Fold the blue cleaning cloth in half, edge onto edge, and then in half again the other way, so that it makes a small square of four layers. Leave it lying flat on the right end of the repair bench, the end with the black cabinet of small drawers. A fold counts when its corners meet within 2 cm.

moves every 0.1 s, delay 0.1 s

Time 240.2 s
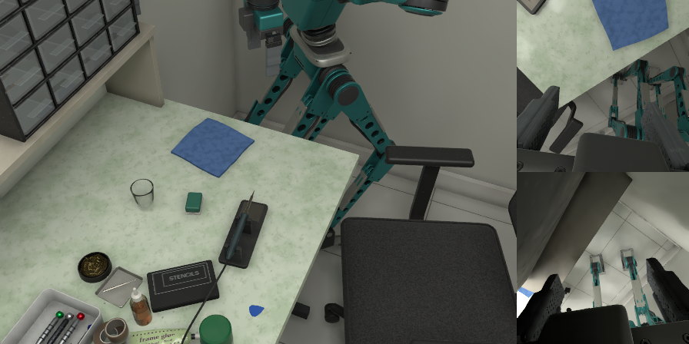C547 R423673551500600500464500593094e446624620 L502674495500600500464500593094e572623475

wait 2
L501502497500499500500
L503505493500496500500
L505509490501494501500e508515497
L506512488501493501500e511519496
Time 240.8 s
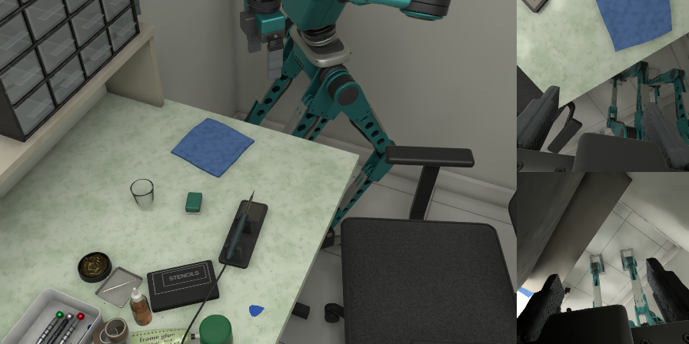C547 R423673551500600500464500593094e446624620 L502676493500600500460500592094e573624474

L506516487502492501500e510524495
L505520488502492501500e508530494
L503524490502492500500e504534493
L500527494502493500500e499538493
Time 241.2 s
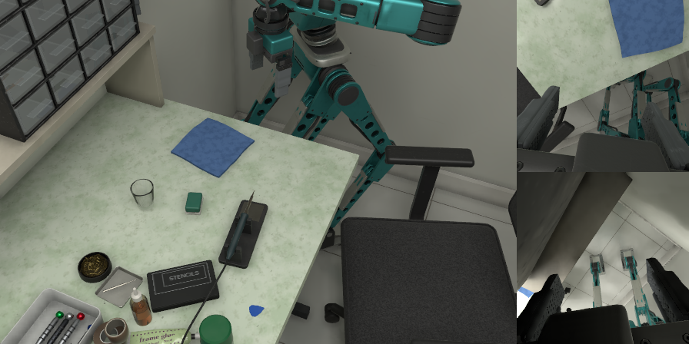C547 R423672551500600500464500593094e446624620 L505684488498600503449496586094e577635472

L496528499502495500500e495540492
L493528504502497499500e490539494
L489527508e482536494
L485525511500500499500e478532495
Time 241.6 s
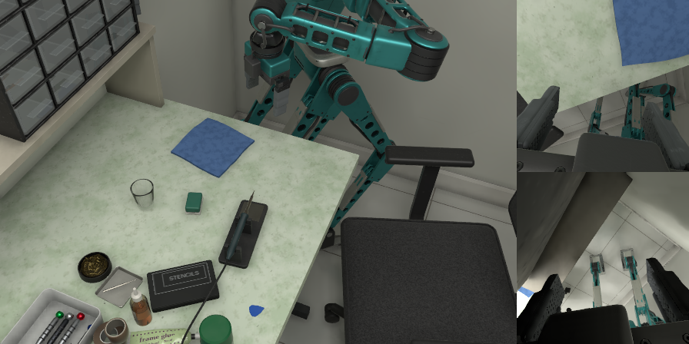C547 R423672551500600500464500593094e446624620 L502698489499600507444494582094e573656468

L482521513499502499500e474528496
L483518513498503499500e475522497
L484514513497504500500e477515498
L486510512497503500500e479512499
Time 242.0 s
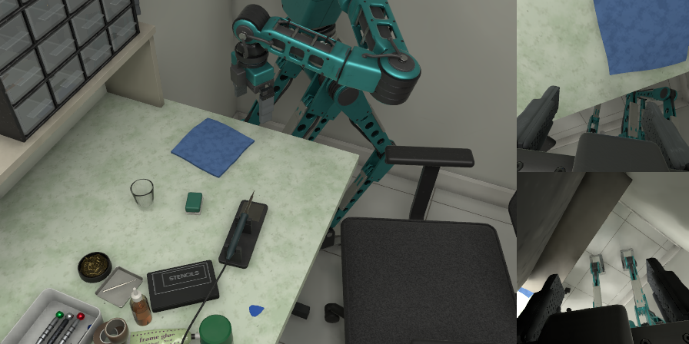C547 R423673551500600500464500593094e446624620 L494706494500600504447497585094e562666467

L488507510497503500500e480509500
L491504507497502500500e485506500
L495502504e492503500
L498501502500501500500
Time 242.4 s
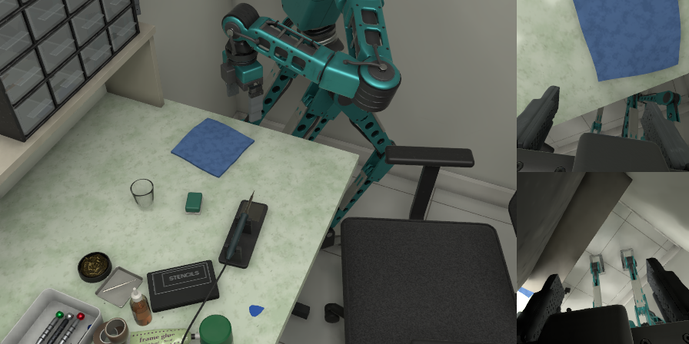C547 R423672551500600500464500593094e446624620 L490708497500600500449500586094e556669467

hold
hold
hold
L481506504500493500460
L461513508500487500460e458519506
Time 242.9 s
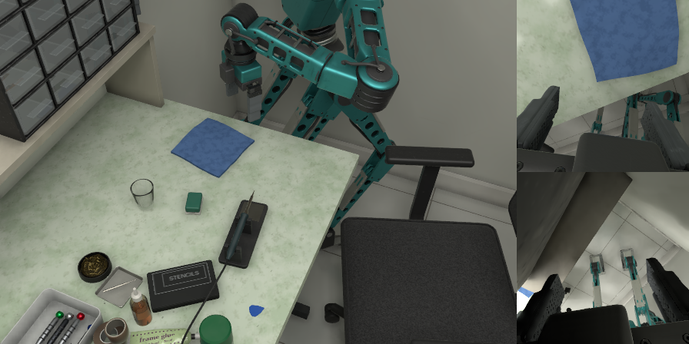C547 R423672551500600500464500593094e446624620 L489708498500600500449500586094e551672468

L453517510500485500460e454515508
L454517509500485501460
L455519509500485501460
L457522509500485500460
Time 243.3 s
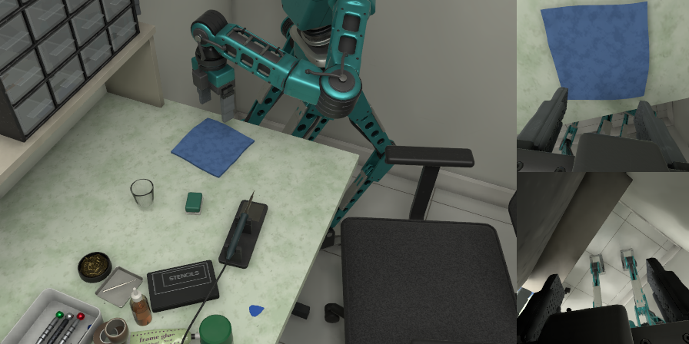C547 R423672551500600500464500593094e446624620 L472714502501600500433500574072e536677471

L466523507500485501460
L477522505499486501467
L489514502499491501500
hold
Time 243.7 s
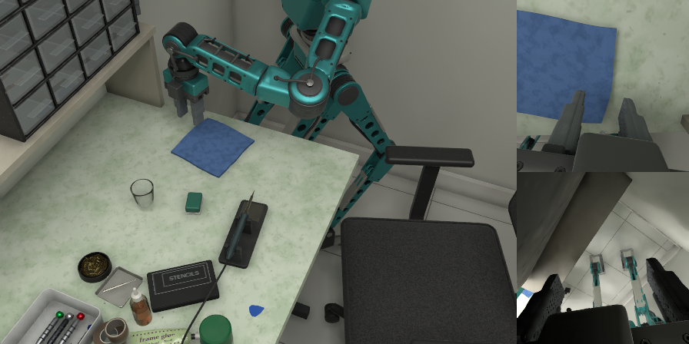C547 R423672551500600500464500593094e446624620 L457724505501600500418501558036e524683478

hold
hold
L500511500
L500520500
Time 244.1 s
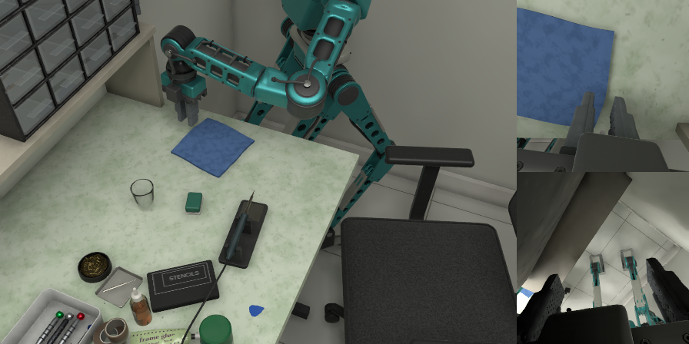C547 R423672551500600500464500593094e446624620 L456725505500600499417500555021e523684478

L501521500
L501517500
L500515500
L500513500
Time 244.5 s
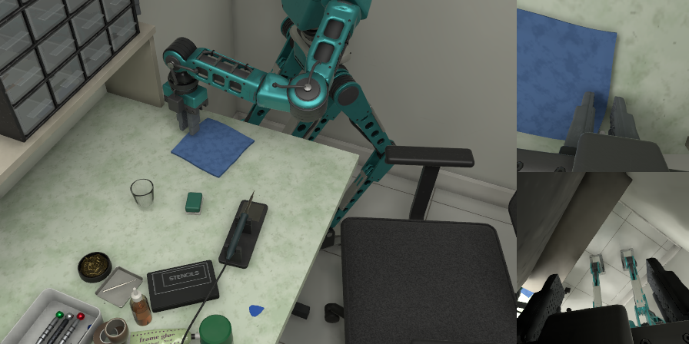C547 R423672551500600500464500593094e446624620 L457734505500600500417500555021e525687479

L500507500
L500502500
L500502500
hold
L500502500501500500479
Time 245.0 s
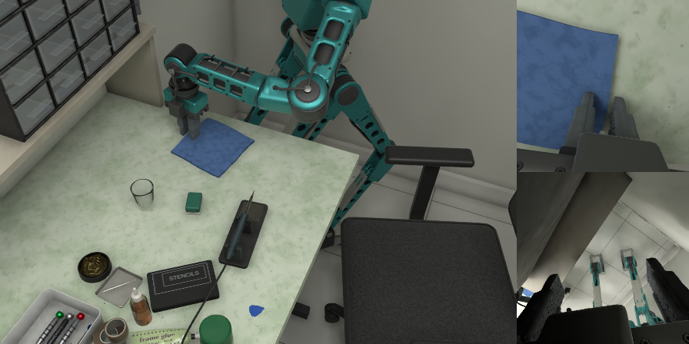C547 R423672551500600500464500593094e446624620 L456737505500600499417500555021e525688479

hold
hold
hold
hold
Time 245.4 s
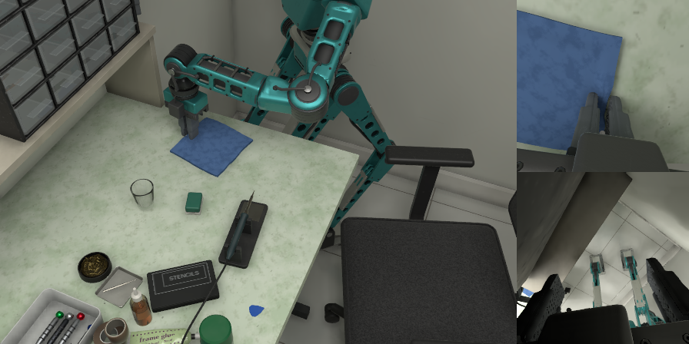C547 R423672551500600500464500593094e446624620 L456737505500600500417500555009e525688479

hold
hold
hold
L503492498
L507481496
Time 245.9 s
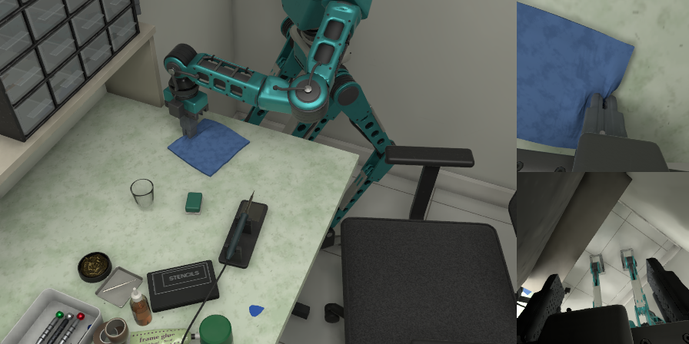C547 R423672551500600500464500593094e446624620 L457736505500600500417500556003e525688479

L513475492
L519474488
L528482484
L534493483e535485485
